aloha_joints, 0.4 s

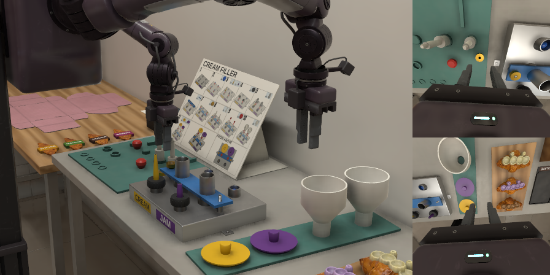R joints 122 60 -133 100 -72 12 126, 474 -361 1145, 0 0 -100, 1 -100 0, 28. L joints 78 48 -111 97 -61 -11 -43, 431 237 961, -1 0 -100, -1 -100 0, 42. Torso joints 935. Base. Camera -366 -1400 1613, 47 82 -33, 87 -50 -1
[1.363, 0.842, -1.941, 1.698, -1.068, -0.197, -0.749, 0.38, 2.121, 1.042, -2.327, 1.743, -1.254, 0.214, 2.194, 0.25, 0.935, 0.000, 0.000, 0.000]

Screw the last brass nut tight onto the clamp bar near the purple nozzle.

[1.262, 0.798, -1.957, 1.582, -0.961, -0.222, -0.752, 0.38, 2.122, 1.043, -2.327, 1.744, -1.255, 0.213, 2.195, 0.25, 0.935, 0.000, 0.000, 0.000]
